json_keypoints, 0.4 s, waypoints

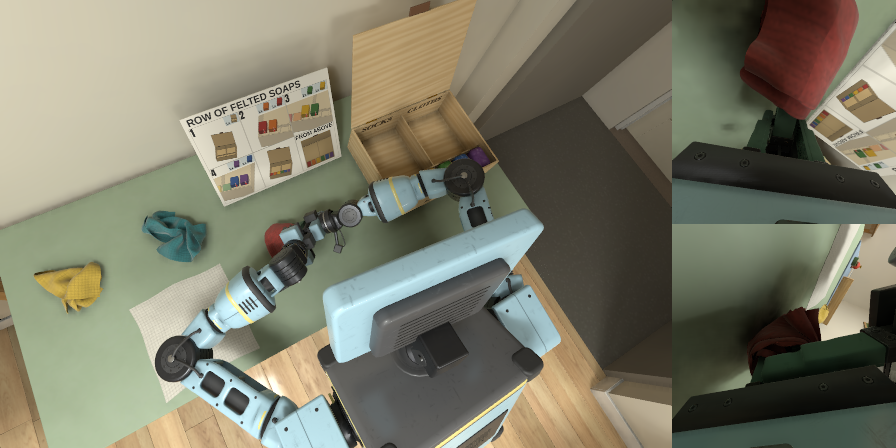R 526 85 863, 21 87 -45, -47 49 73, 20. L 514 36 892, 48 -48 -73, 85 6 52, 32. Base. Camera 268 181 1868, 21 -23 -95, -49 -87 10
{"right": {"points": [501.0, -18.9, 917.3, 535.3, 75.5, 848.6, 516.5, 95.1, 878.0]}, "left": {"points": [456.2, 93.0, 980.2, 536.2, 37.1, 905.7, 492.3, 34.3, 878.6]}, "base": [0.0, 0.0, 0.000]}

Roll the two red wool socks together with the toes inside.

{"right": {"points": [499.6, -21.7, 919.6, 533.0, 73.6, 852.4, 516.1, 91.3, 878.8]}, "base": [0.1, -0.2, 0.000]}
